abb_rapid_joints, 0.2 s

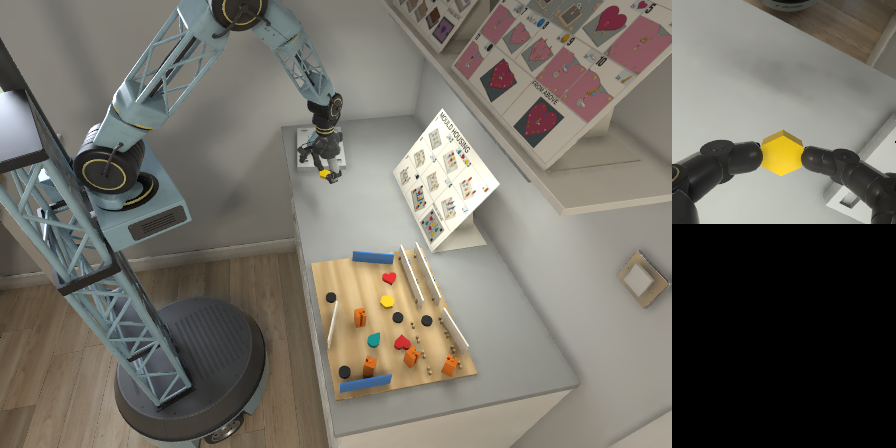R joints 27 40 27 113 -30 33 -67, 658 -47 93, 0 3 -100, 5 100 3, 33, tips 0 -31 158, 30 110 168, 0 25 160, -30 111 168. Torso joints 598. Camera 50 -967 966, 41 57 -71, 82 -57 1
MoveAbsJ [26.6,40.4,26.9,113.5,-29.5,32.8,-67.3], vmax, fine, tool0;
g_MoveTo 32.9;
Set_thumb [0.0,-30.9,158.3];
Set_index [30.3,110.3,167.8];
Set_middle [0.0,25.3,159.7];
Set_ring [-30.3,110.7,168.0];
Set_torso [598.3];

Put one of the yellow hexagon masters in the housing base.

MoveAbsJ [20.2,42.3,26.8,110.0,-28.9,34.0,-63.0], vmax, fine, tool0;
g_MoveTo 17.9;
Set_thumb [0.0,-29.5,157.9];
Set_index [30.3,110.4,167.7];
Set_middle [0.0,21.7,158.5];
Set_ring [-30.3,109.6,168.0];
